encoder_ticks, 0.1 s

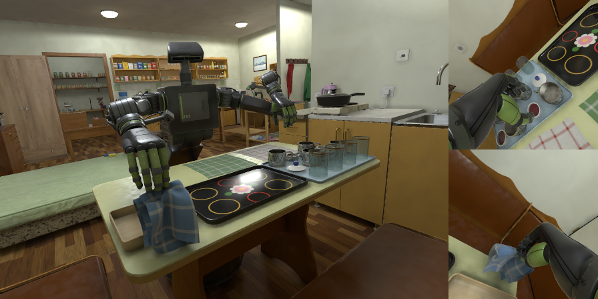R joints 84 31 -68 29 81 -37 -13, 780 -374 151, 35 2 -93, 93 7 35, 0, tips 14 39 124, 22 51 126, 4 52 126, -12 47 121, -28 49 109. L joints 58 52 -34 120 58 -99 41, 471 249 177, -1 0 -100, -100 8 1, 52, tips 15 -14 124, 21 -81 125, 4 -81 125, -13 -81 122, -28 -83 109. Torso joints 291. Base. Camera 1253 -479 328, -85 47 -23, 50 86 -7
3003,2397,1279,2380,2970,1622,1903,0,14,39,124,22,51,126,4,52,126,-12,47,121,-28,49,109,2703,2644,1665,3412,2711,920,2516,52,15,-14,124,21,-81,125,4,-81,125,-13,-81,122,-28,-83,109,291,0,0,2048

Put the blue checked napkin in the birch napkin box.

2975,2397,1294,2381,2979,1659,1883,0,16,56,117,20,41,122,5,46,123,-12,48,121,-28,49,109,2703,2644,1665,3413,2712,920,2516,52,15,-14,124,22,-80,125,4,-80,125,-13,-81,122,-28,-83,109,291,0,0,2048
